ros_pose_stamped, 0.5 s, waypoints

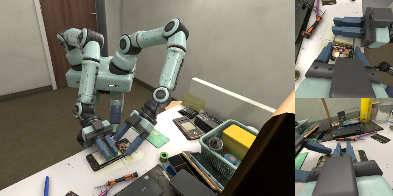R 548 197 37, 73 65 -19, 66 -75 0, 18. L 486 225 20, 49 -57 -66, -75 -66 0, 72. Camera 938 299 477, -87 0 -49, -5 100 8
right_pose: {position: {x: 0.5482, y: 0.1966, z: 0.0374}, orientation: {x: -0.720, y: -0.272, z: -0.596, w: 0.228}}
right_gripper: {position: 0.0182}
left_pose: {position: {x: 0.4856, y: 0.2250, z: 0.0203}, orientation: {x: 0.830, y: -0.377, z: 0.373, w: 0.171}}
left_gripper: {position: 0.0723}

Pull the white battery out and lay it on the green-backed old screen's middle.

right_pose: {position: {x: 0.5417, y: 0.1909, z: 0.0715}, orientation: {x: -0.733, y: -0.278, z: -0.580, w: 0.220}}
right_gripper: {position: 0.0140}
left_pose: {position: {x: 0.4842, y: 0.2252, z: 0.0185}, orientation: {x: 0.834, y: -0.378, z: 0.366, w: 0.167}}
left_gripper: {position: 0.0639}
